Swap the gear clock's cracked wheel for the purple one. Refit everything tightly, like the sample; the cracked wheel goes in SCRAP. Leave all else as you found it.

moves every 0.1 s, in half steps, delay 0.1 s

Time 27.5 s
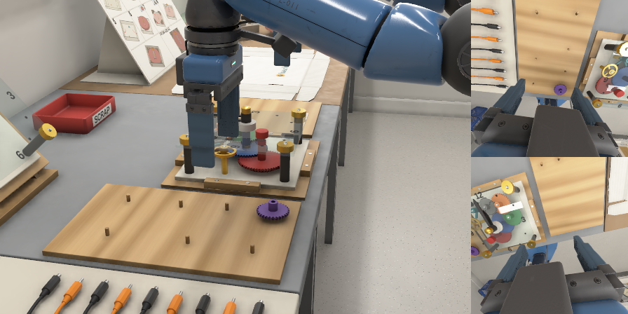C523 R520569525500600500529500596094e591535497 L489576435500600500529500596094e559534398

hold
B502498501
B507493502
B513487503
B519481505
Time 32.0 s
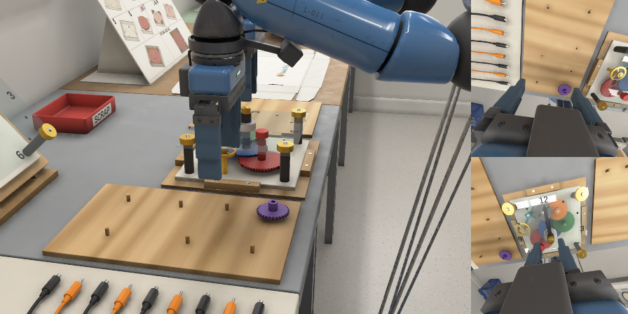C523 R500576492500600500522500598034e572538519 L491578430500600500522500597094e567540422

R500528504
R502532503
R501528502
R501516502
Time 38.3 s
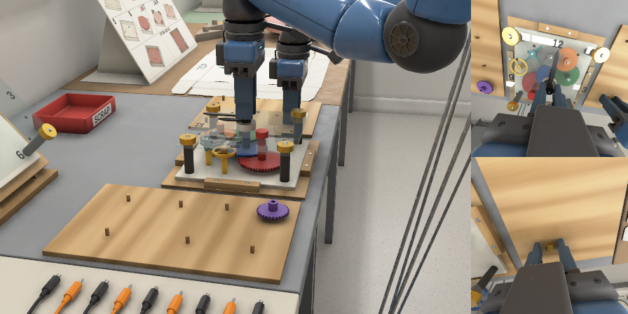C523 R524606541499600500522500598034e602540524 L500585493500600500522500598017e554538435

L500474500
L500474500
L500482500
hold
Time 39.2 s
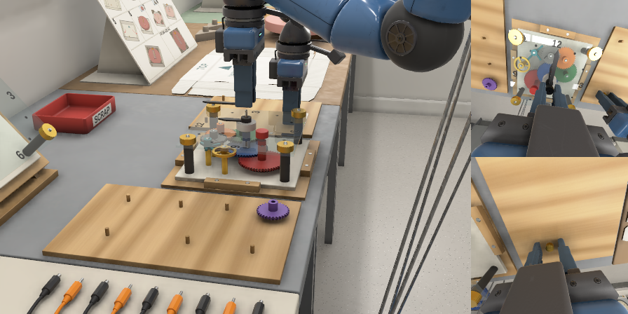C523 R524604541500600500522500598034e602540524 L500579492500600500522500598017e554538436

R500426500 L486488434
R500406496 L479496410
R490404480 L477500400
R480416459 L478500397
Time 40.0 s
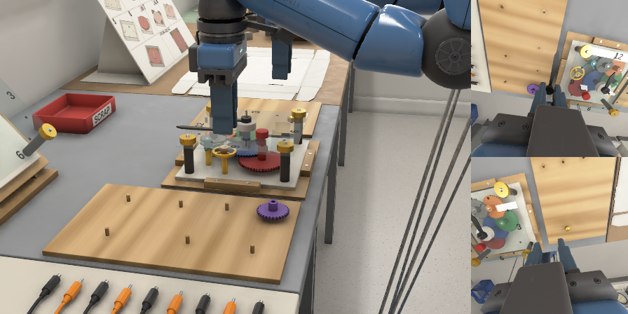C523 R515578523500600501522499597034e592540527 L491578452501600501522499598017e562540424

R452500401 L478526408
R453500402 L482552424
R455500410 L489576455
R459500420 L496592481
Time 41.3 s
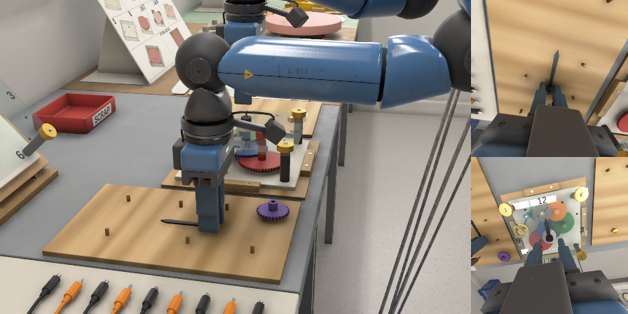C523 R500578493500600500522500597034e573538520 L487605435500600500522500598017e565540422

R502524499
R502530499
R500532500
R500528500
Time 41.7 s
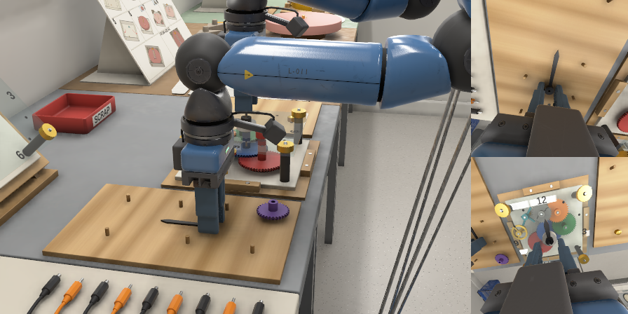C523 R500583493500600500522500597034e574538520 L487606435500600500522500598034e565540422

R500522500
R500512500 L500498500
hold
hold
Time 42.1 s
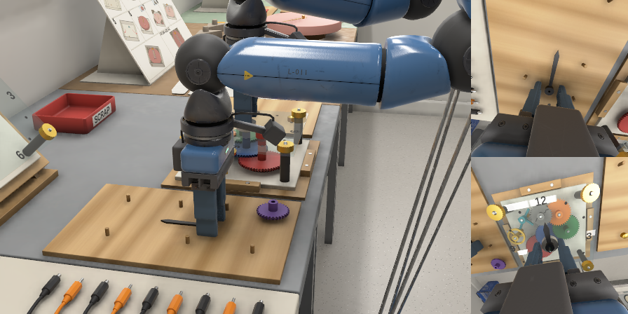C523 R500587493500600500522500597034e575539520 L487606435500600500522500598034e565540422

R500498500500500500466
hold
R500500500
hold
hold
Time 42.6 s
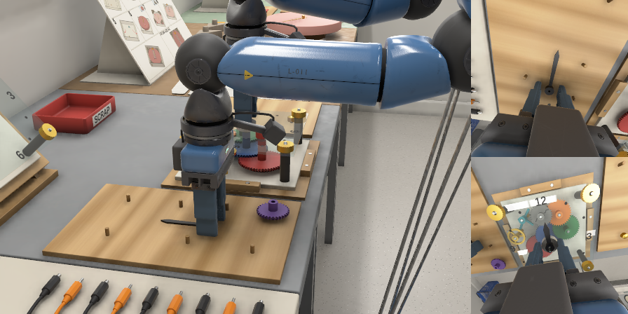C523 R500587493500600500522500597018e575539520 L487606435500600500522500598034e565540422

hold
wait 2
R502494499
R502488499
R500478500
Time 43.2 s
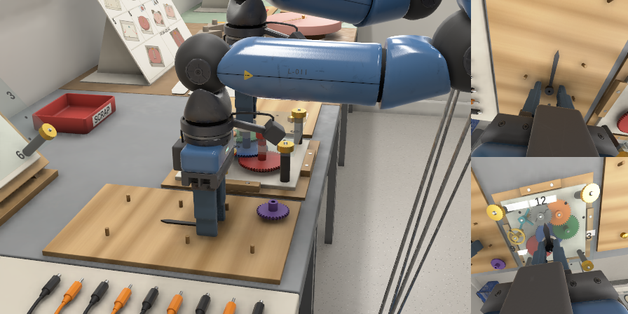C523 R500586493500600500522500597017e575539520 L487606435500600500522500598034e565540422

R500474500
R500472500
R500474500
R500484500
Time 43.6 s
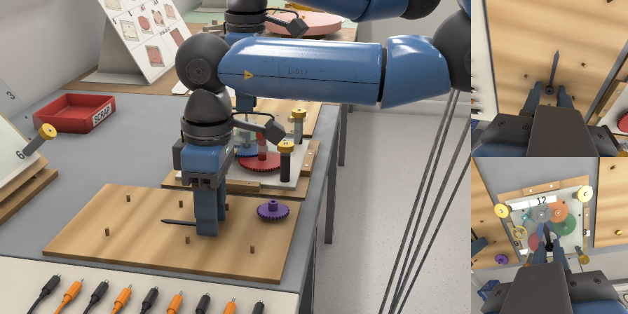C523 R500581493500600500522500597017e574538520 L487606435500600500522500598034e565540422

hold
hold
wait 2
R504492519 L500478500
R510486540 L500450500
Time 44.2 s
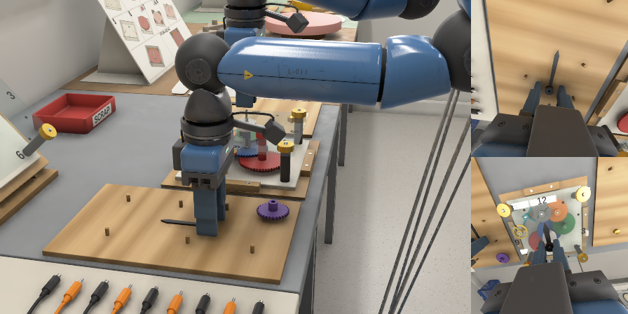C523 R500580493500600500522500598017e574538520 L487605435500600500522500598034e565540422

R517488571 L501424502
R523496596 L503406505500500500504
R525498607 L509404523
R526500608 L517414544
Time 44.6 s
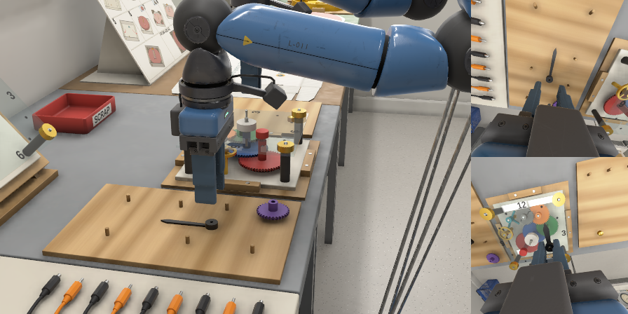C523 R503578507500600499522501597017e579539524 L487590435500600500522500598034e565540422

R526500608 L528446570
R525504607 L538480589
R521520601 L543496598
R519540589 L542500601
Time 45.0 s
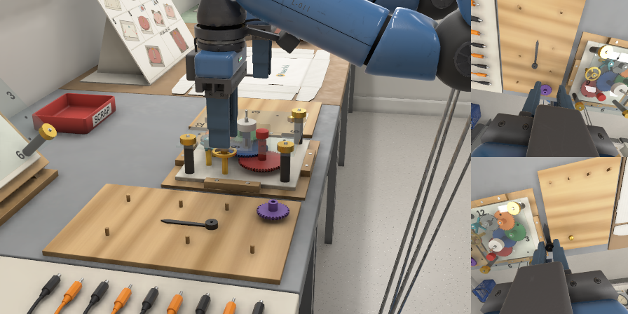C523 R509578530500600499522501597017e586540527 L493578450500600500522500598034e565540423

R513570557 L542500601
R506594525 L541502599
R502592508 L539506591
R501576502 L534512580
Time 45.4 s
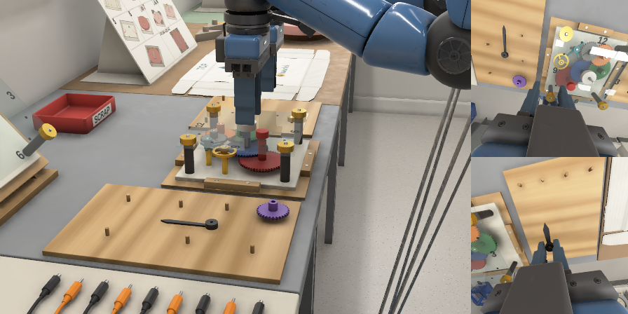C523 R512592544500600500522500597017e589540527 L502578471500600499522501598038e563540425

R499554498 L520524549
R499532498 L507530519
R499514498 L502522503
hold
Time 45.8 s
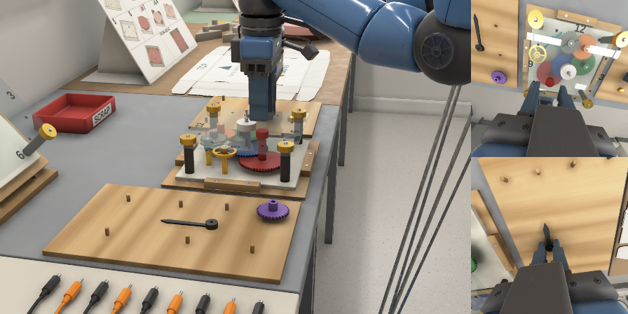C523 R512605544500600500522500597017e590540527 L506583482500600500522500598038e562540427

R500500500
hold
hold
hold
R500500500500500500517 L501514502
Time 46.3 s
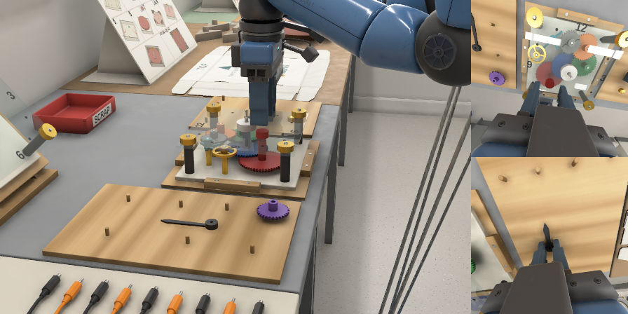C523 R512605544500600500522500597017e590540527 L506583482500600500522500598038e562540427

L501528502
L502532499
L502528499
L502516499
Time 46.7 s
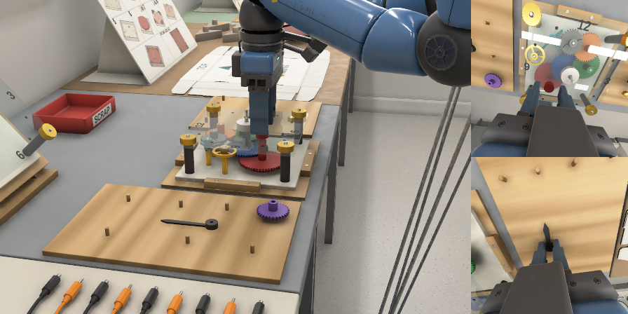C523 R512605544500600500522500597017e590540527 L507588482500600500522500598038e563540427

hold
hold
L500500500500500500462
hold
hold
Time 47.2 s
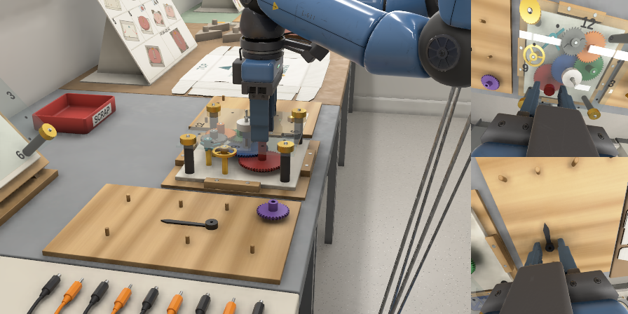C523 R512606544500600500522500597034e590540527 L507590482500600500522500598038e563540426

hold
hold
hold
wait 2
L500494500
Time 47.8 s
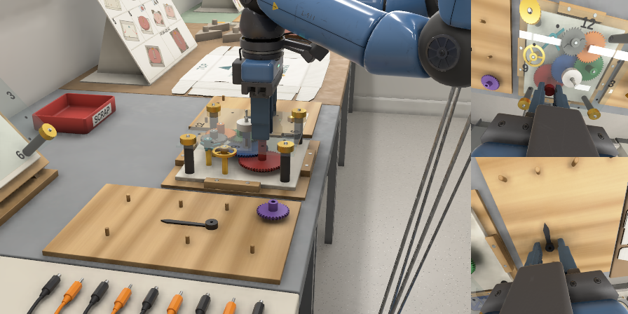C523 R512606544500600500522500597034e590540527 L507590482500600500522500598021e563540426

L500488500
L500482500
L500480500
L500486500
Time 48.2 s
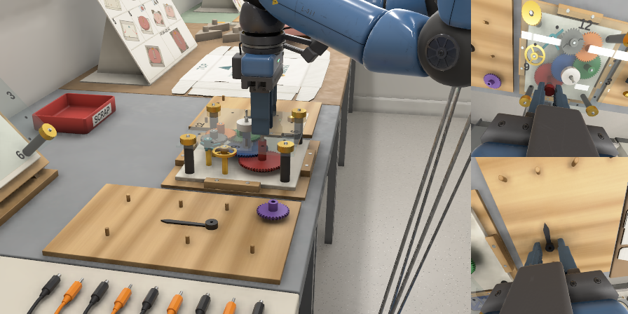C523 R512606544500600500522500597034e590540527 L507587482500600500522500598021e563540427

hold
hold
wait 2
R500478500 L500478500
R500454500500502500500 L499460494
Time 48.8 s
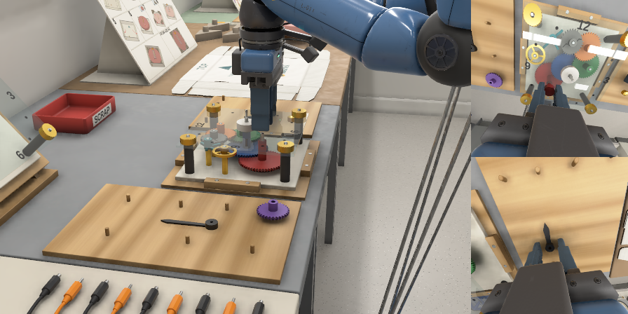C523 R512605544500600500522500597034e590540527 L507586482500600500522500598021e562540427

R499430498500508500500 L492460463
R496414493500518500508 L484470428
R483422480500546500500 L481484406
R473444470499576498500 L478494401
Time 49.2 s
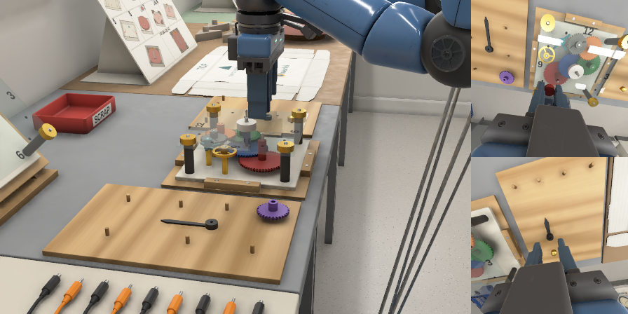C523 R511591543499600500529500596034e590540527 L505579475500600500522499598021e564540425

R466468467499590498500 L477500400
R465486465500592500500 L477502400
R468496466500594500500 L477502400
R467500469500594500500 L478506401
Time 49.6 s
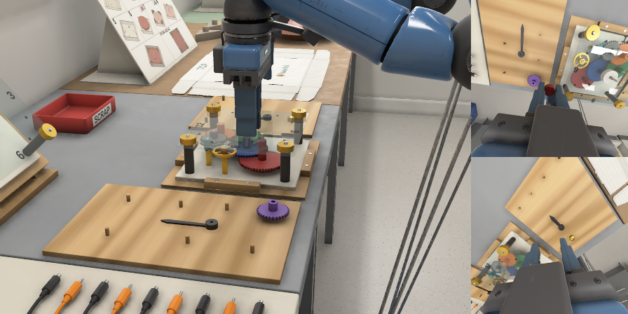C523 R504583536500600500580500560042e583540528 L500578453501600501522499597021e570540421

R467500469498594501500 L481528414
R468500466498594501500 L484556430
R467500464500594500500 L491580459
R468500466500594500500 L497592483
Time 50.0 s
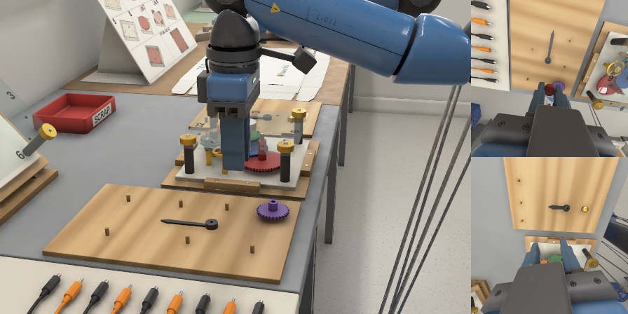C523 R496583528500600500599500484042e574539527 L495586433501600501522499598021e573540421

R466500467498594501500 L500584496
R467500469498592501500 L500568500
R470500469500586500500 L501546502
R474500472501576502500 L501526502501502502517
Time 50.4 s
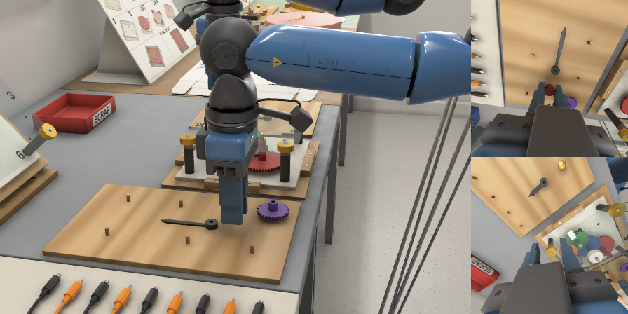C523 R489583521500600500565500424042e567537525 L495603432501600500522500598021e574540421

R480500479501558502500 L500512500
R489498486500538500500 L502500499500500500500
R494498494498518501500 L500480500
R497500499498506501500 L500456500
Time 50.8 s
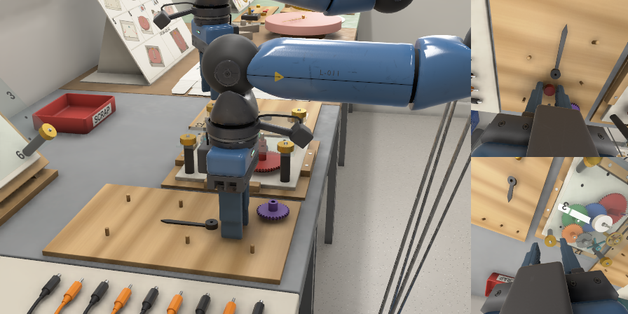C523 R485583516500600500532500405042e564536524 L495605432500600500523500597038e574540421

L502428503500510500500
L505410509500524500504
L512424521500552500500
L517448532500580500500
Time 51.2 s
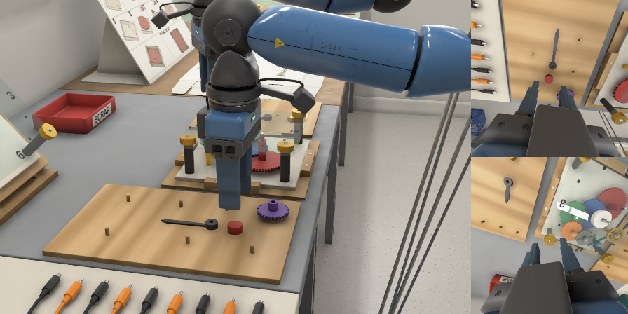C523 R485584517500600500531500405042e564536524 L496589433499600500536500593042e575540420

L519472535499594498500
L519486535499596498500
L521496534500596500500
L521500534500596500500
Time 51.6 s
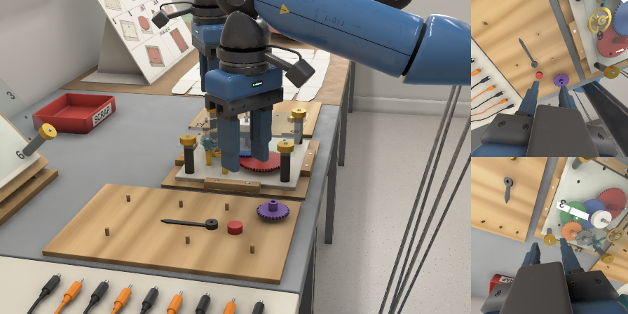C523 R485584517500600500531500405042e564536524 L500583441500600500588500548042e576540419

L519500535500594500500
L519500535502594499500
L519500535502596499500
L519500535500596500500
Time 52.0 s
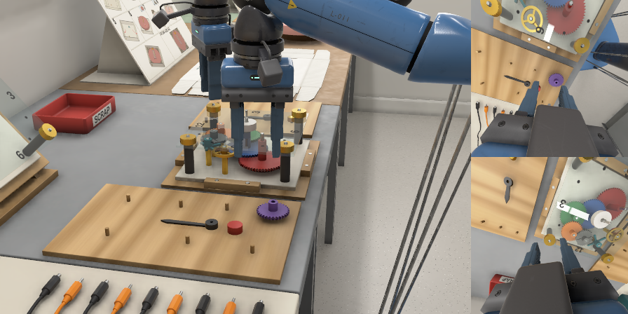C523 R485584517500600500531500405042e564536524 L504583449500600500597500477042e576540418

L519500535500594500500
L519500535500594500500
L519500535502596499500
L521500534502596499500
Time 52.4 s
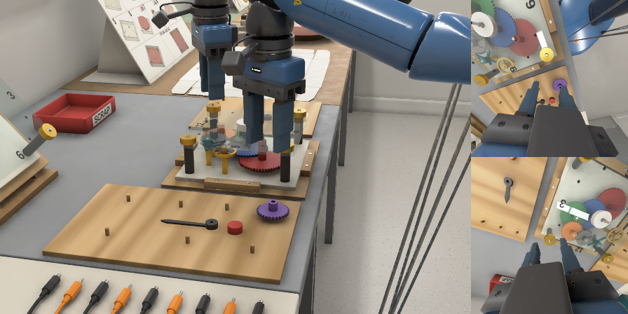C523 R485584517500600500531500405042e564536524 L509583457500600499558500418042e576540416

L520500533500594500500
L518500534500594500500
L518500534502588499500
L516500530502578499500
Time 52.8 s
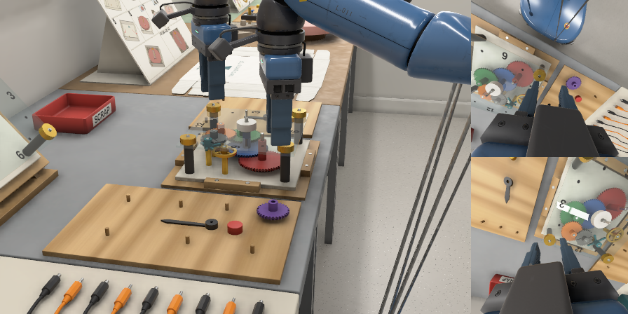C523 R485584517500600500531500405042e564536524 L513583464500600500489500401042e574540416

L511500522500560500500
L508498514500540500500
L506498506500518500500
hold
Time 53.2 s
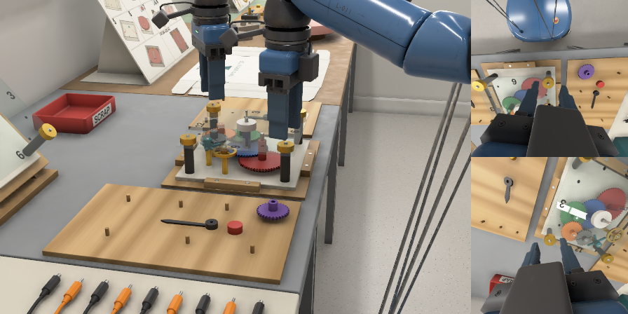C523 R485584517500600500531500405042e564536524 L515583469500600500452500413042e573540416

L500500500502500499500
hold
L500500500500500500500
hold
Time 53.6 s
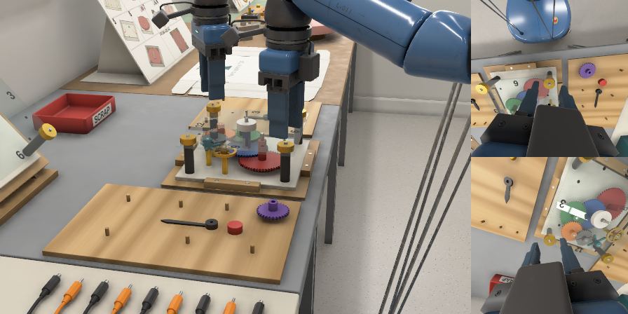C523 R485584517500600500531500405042e564536524 L515583469500600500451500413042e574540416

hold
R502514499 L500516500
R502528499 L500530500
R502532499 L502532499
R500526500 L502526499
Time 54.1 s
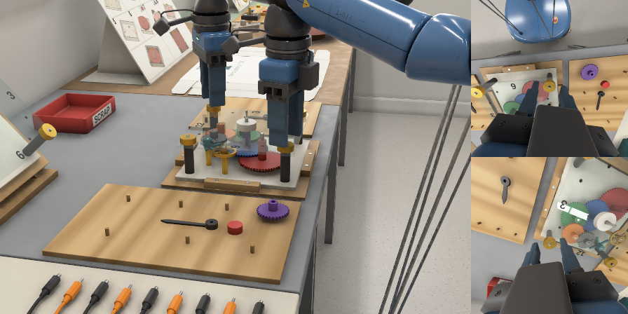C523 R485588516500600500531500405042e564536524 L515588469500600500451500413042e574540416

R500516500 L500516500
hold
hold
R500498500500500500460 L500498500500500500460
R502498499500500500460 L500498500500500500460
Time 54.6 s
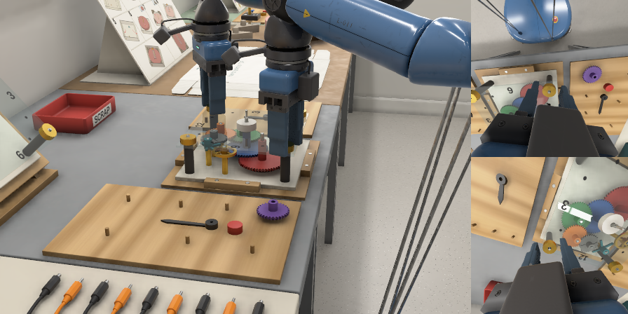C523 R485590516500600500531500405042e565536524 L515591468500600500451500413042e574540415

R500500500500500500460 L500500500500500500460
R500500500 L500500500500500500463
R500498500500500500468
hold
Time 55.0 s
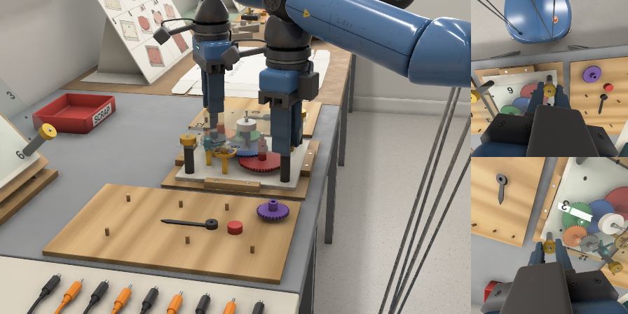C523 R485591516500600500531500405024e565536524 L515591469500600500451500413024e574540416

hold
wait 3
R500498500500454500500 L500500500501454502500
R500498500500408500500 L500500500501406502500
R500498500500390500500 L500500500500390500500
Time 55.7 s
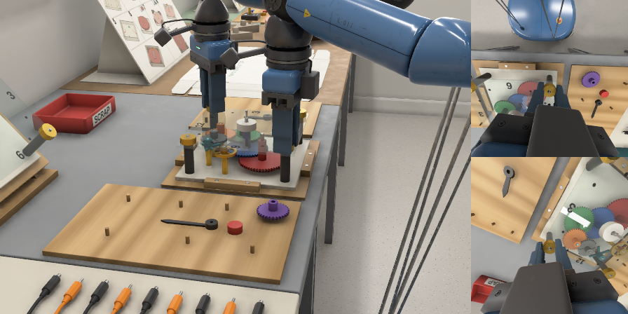C523 R485591516500600500561500421024e565536524 L515591469500600500483500401023e575540415

R500498500500390500500 L500500500500392500500
R500498500500390500500 L500500500500390500500
R500498500500390500500 L500500500500390500500
R500498500500390500500 L500500500500390500500
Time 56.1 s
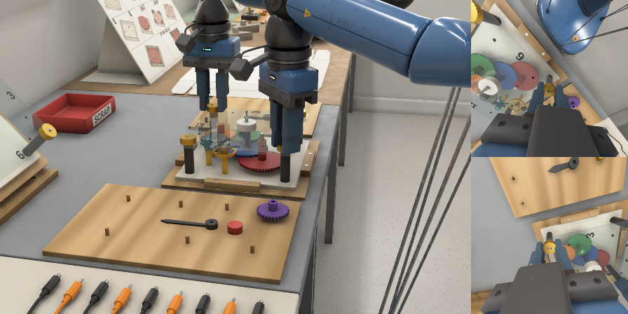C523 R485591516500600500600500493024e565536524 L515590469500600500562500421023e574540415

R500498500500392500500 L500500500500390500500
R500498500500390500500 L500500500500390500500
R500498500500390500500 L500500500500390500500
R500498500500390500500 L500500500500390500500
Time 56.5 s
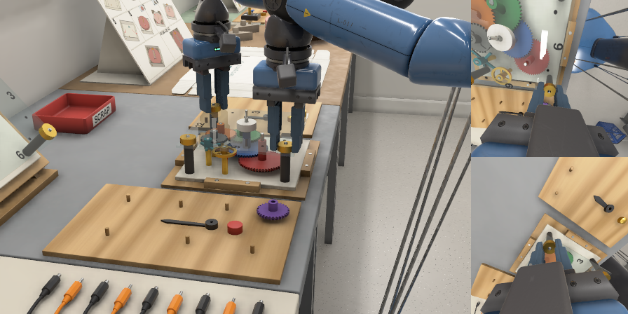C523 R485590516500600500573500568024e565536524 L515590469500600500600500493023e574540415

R500498500500390500500 L500500500500390500500
R500498500500390500500 L500500500500390500500
R500498500500390500500 L500500500500390500500
R500498500500390500500 L500500500500390500500
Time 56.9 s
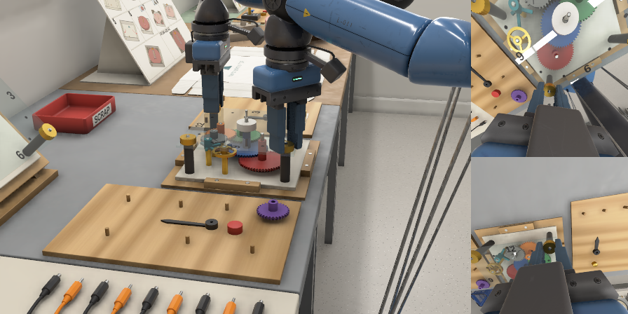C523 R485590516500600500508500600024e565536524 L515590469500600500579500561023e574540416

R500498500500390500500 L500500500500390500500
R500498500500390500500 L500500500500390500500
R500498500500390500500 L500500500500390500500
R500498500500390500500 L500500500500392500500
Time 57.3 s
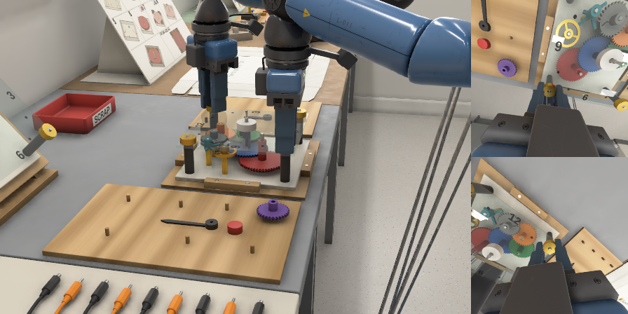C523 R485590517500600500425500566024e565536524 L515590469500600500497500600023e574540416

R500498500500390500500 L500500500500390500500
R500498500500390500500 L500500500500390500500
R500498500500390500500 L500500500500390500500
R500498500500390500500 L500500500500390500500
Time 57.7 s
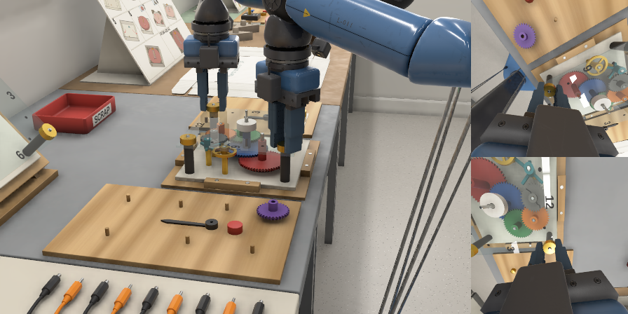C523 R485590517500600500400500498024e565536524 L515590469500600500431500573023e574540416

R500498500500390500500 L500500500500390500500
R500498500500392500500 L500500500500390500500
R502498499500392500500 L500500500500390500500
R502498499500390500500 L500500500500390500500
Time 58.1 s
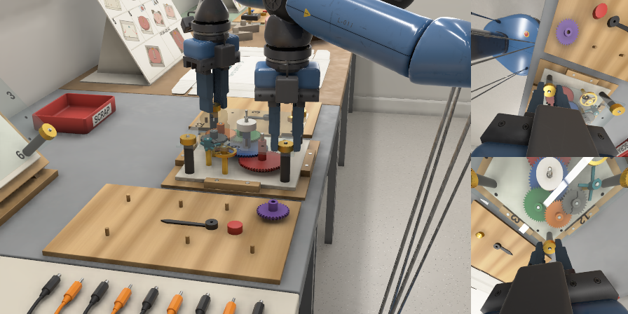C523 R485590517500600500442500419024e565536524 L515590469500600500401500487023e575540415

R502498499500396500510 L500500500500398500511
R502498499500436500500 L500500500500438500500
R500498500500478500500 L500500500500478500500
hold
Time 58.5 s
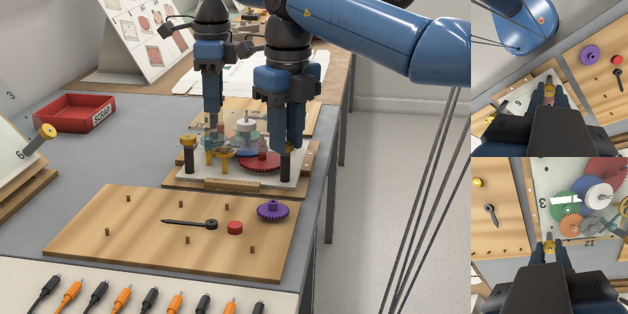C523 R485590516500600500487500401024e565536524 L515590469500600500418500443023e575540415

hold
hold
R500500500500508500500 L500498500500508500500
R500500500500546500500 L500498500500546500500
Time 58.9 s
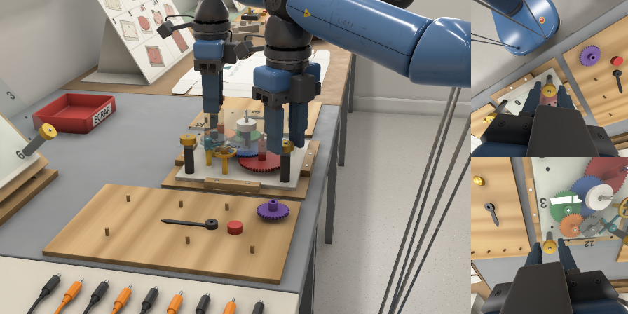C523 R485590516500600500487500401034e565536524 L515590469500600500418500443034e575540415

R502500499500588500500 L500500500500588500500
R502500499500606500500 L500500500500606500500
R500500500500610500500 L500500500500610500500
R500500500500610500500 L500500500500610500500
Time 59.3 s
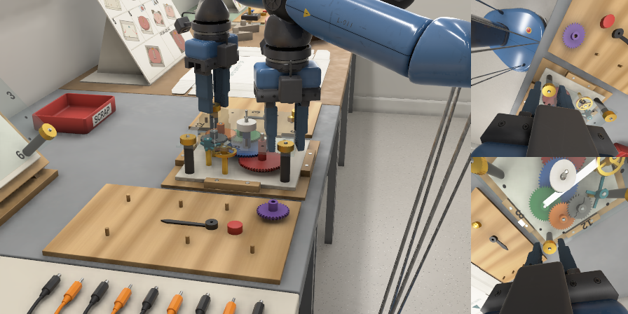C523 R485590516500600500423500437034e565536524 L515590469500600500401500514034e574540415

R500500500500610500500 L500500500500610500500
R500498500500610500500 L500498500500610500500
R500498500500610500500 L500498500500610500500
R500500500500610500500 L500500500500610500500
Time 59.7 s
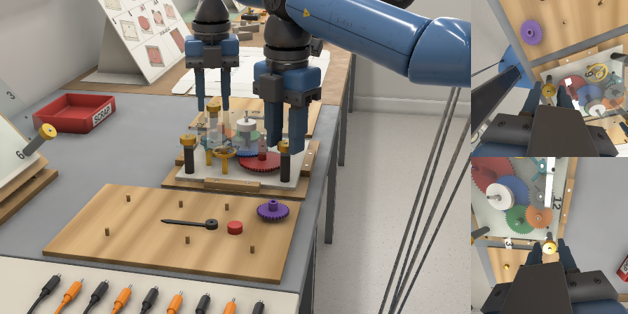C523 R485590516500600500401500515034e565536524 L515590469500600500444500583034e574540416

R500500500500608500500 L500500500500608500500
R500500500500610500500 L500500500500610500500
R500498500500610500500 L500500500500610500500
R500498500500610500500 L502500499500610500500
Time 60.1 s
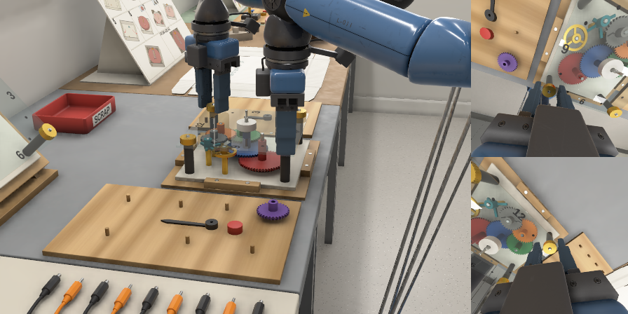C523 R485590516500600500445500583034e565536524 L515590469500600500524500597034e574540416

R500500500500610500500 L502498499500610500500
R502500499500608500500 L500498500500608500500
R500500500500608500500 L500500500500610500500
R500500500500610500500 L500500500500610500500
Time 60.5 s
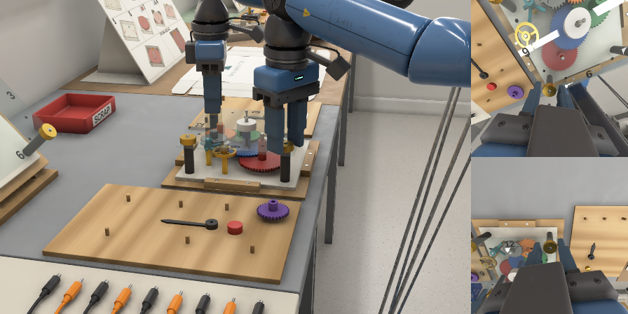C523 R485590516500600501524499597034e564536524 L515590468500600500588500547034e574540416

R500498500498610501500 L500500500500610500500
R500498500499610503500 L500500500500610500500
R501500502500610500500 L500500500500610500500
R502500499500610500500 L501498502501608502500
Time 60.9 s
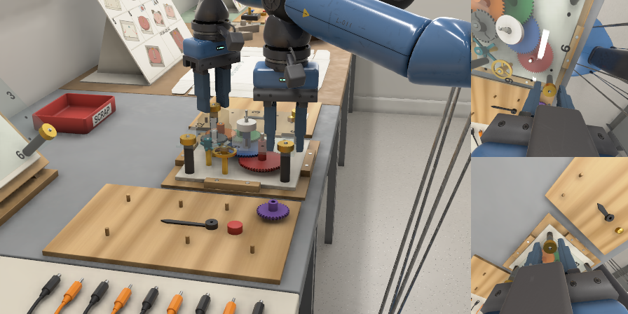C523 R485590516500600500588500547034e565536524 L515590468501600500594500466034e574540416

R500500500500610500500 L500498500501608502500
R500500500500610500500 L502500499500610500500
R500500500500610500500 L500500500500610500500
R500498500500608500500 L500500500500610500500
